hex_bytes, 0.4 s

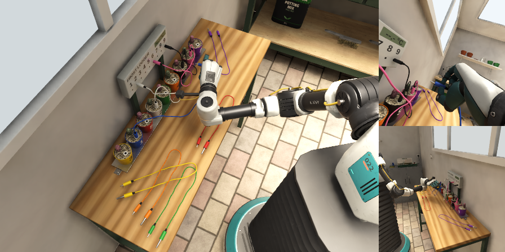R 51 882 797, -8 58 81, 23 -78 58, 0, tips 18 36 106, 19 56 108, 6 45 62, -10 43 56, -22 42 50. Base. Camera 1064, -1 86 51, 100 1 0

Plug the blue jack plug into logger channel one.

79E9CA81A6167997B1FFF7F176C8697E687386980080A7EB80980E7EF800800800800800800
